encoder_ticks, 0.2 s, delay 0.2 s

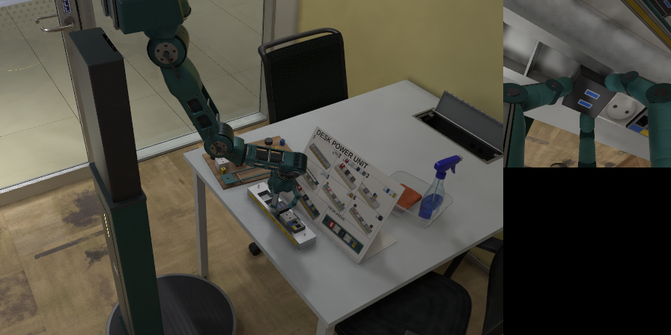R joints 27 17 61 32 -99 57, 412 -109 59, 0 -2 -100, 8 -100 2, 43, tips 0 -26 150, 27 15 152, -28 16 152. Torso joints 824. Base. Camera -359 -1269 1323, 38 69 -62, 88 -47 2
2358,2240,2738,2417,921,2698,43,0,-26,150,27,15,152,-28,16,152,824,0,0,2048

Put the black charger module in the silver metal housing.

2358,2251,2699,2416,944,2684,27,0,-7,142,-12,-1,128,11,-1,128,824,0,0,2048
